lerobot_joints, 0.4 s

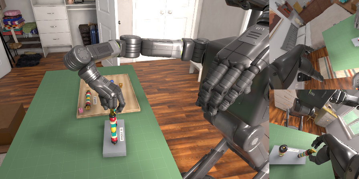R joints 96 26 -86 60 128 -105 -98, 490 -141 210, 0 0 -100, -76 65 0, 31, tips 15 24 124, 24 70 125, 6 69 125, -10 40 66, -21 39 60. L joints 131 54 -76 113 98 -104 60, 364 219 438, 0 0 -100, -100 0 0, 96, tips 15 12 123, 21 -106 124, 4 -106 125, -13 -107 122, -28 -104 102. Torso joints 321. Base. Camera 665 437 643, -37 -78 -51, -91 43 0
{"right_j1.pos": 96.0, "right_j2.pos": 26.2, "right_j3.pos": -86.1, "right_j4.pos": 60.0, "right_j5.pos": 127.5, "right_j6.pos": -105.2, "right_j7.pos": -97.9, "right_grip.pos": 32, "right_thumb_x.pos": 15.1, "right_thumb_y.pos": 23.7, "right_thumb_z.pos": 124.1, "right_index_x.pos": 23.6, "right_index_y.pos": 69.7, "right_index_z.pos": 125.0, "right_middle_x.pos": 6.2, "right_middle_y.pos": 69.3, "right_middle_z.pos": 124.8, "right_ring_x.pos": -9.5, "right_ring_y.pos": 39.8, "right_ring_z.pos": 65.5, "right_little_x.pos": -21.1, "right_little_y.pos": 38.9, "right_little_z.pos": 59.5, "left_j1.pos": 130.8, "left_j2.pos": 54.1, "left_j3.pos": -76.4, "left_j4.pos": 113.3, "left_j5.pos": 97.9, "left_j6.pos": -104.0, "left_j7.pos": 60.3, "left_grip.pos": 100, "left_thumb_x.pos": 15.1, "left_thumb_y.pos": 12.0, "left_thumb_z.pos": 123.1, "left_index_x.pos": 21.1, "left_index_y.pos": -105.7, "left_index_z.pos": 124.2, "left_middle_x.pos": 4.0, "left_middle_y.pos": -106.2, "left_middle_z.pos": 125.3, "left_ring_x.pos": -12.5, "left_ring_y.pos": -106.9, "left_ring_z.pos": 121.5, "left_little_x.pos": -28.1, "left_little_y.pos": -104.4, "left_little_z.pos": 102.2, "t1.pos": 320.9, "forward.pos": 0.0, "left.pos": 0.0, "turn_left.pos": 0.0}

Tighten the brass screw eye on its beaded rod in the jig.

{"right_j1.pos": 96.9, "right_j2.pos": 25.0, "right_j3.pos": -87.9, "right_j4.pos": 58.5, "right_j5.pos": 128.4, "right_j6.pos": -106.2, "right_j7.pos": -101.0, "right_grip.pos": 21, "right_thumb_x.pos": 15.2, "right_thumb_y.pos": 28.7, "right_thumb_z.pos": 124.1, "right_index_x.pos": 23.6, "right_index_y.pos": 63.9, "right_index_z.pos": 125.0, "right_middle_x.pos": 6.1, "right_middle_y.pos": 62.7, "right_middle_z.pos": 124.8, "right_ring_x.pos": -9.5, "right_ring_y.pos": 39.9, "right_ring_z.pos": 65.0, "right_little_x.pos": -20.9, "right_little_y.pos": 38.9, "right_little_z.pos": 59.5, "left_j1.pos": 130.8, "left_j2.pos": 54.1, "left_j3.pos": -76.3, "left_j4.pos": 113.2, "left_j5.pos": 97.9, "left_j6.pos": -104.0, "left_j7.pos": 60.3, "left_grip.pos": 100, "left_thumb_x.pos": 15.1, "left_thumb_y.pos": 12.0, "left_thumb_z.pos": 123.1, "left_index_x.pos": 21.1, "left_index_y.pos": -105.6, "left_index_z.pos": 124.2, "left_middle_x.pos": 4.0, "left_middle_y.pos": -106.2, "left_middle_z.pos": 125.3, "left_ring_x.pos": -12.5, "left_ring_y.pos": -106.9, "left_ring_z.pos": 121.5, "left_little_x.pos": -28.1, "left_little_y.pos": -104.4, "left_little_z.pos": 102.2, "t1.pos": 320.6, "forward.pos": 0.1, "left.pos": 0.0, "turn_left.pos": 0.0}
